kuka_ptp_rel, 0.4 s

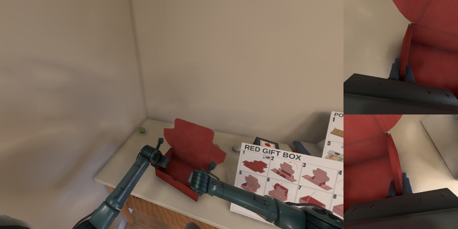R joints 44 24 -80 101 19 -91 98, 439 -92 803, 44 -19 -88, -40 -92 0, 9. L joints 17 8 -21 91 15 -74 -2, 532 118 812, 48 -20 -85, -40 -92 -1, 10. Torso joints 445. Base. Camera 114 13 1396, 84 13 -52, 15 -99 0

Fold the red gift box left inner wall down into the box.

R: PTP_REL {A1 0.07, A2 -0.11, A3 0.05, A4 -0.29, A5 0.15, A6 0.11, A7 -0.14}
R: GRIP(7.1)
L: PTP_REL {A1 -0.20, A2 -0.23, A3 -0.21, A4 -2.89, A5 -0.05, A6 2.87, A7 -0.51}
L: GRIP(7.0)
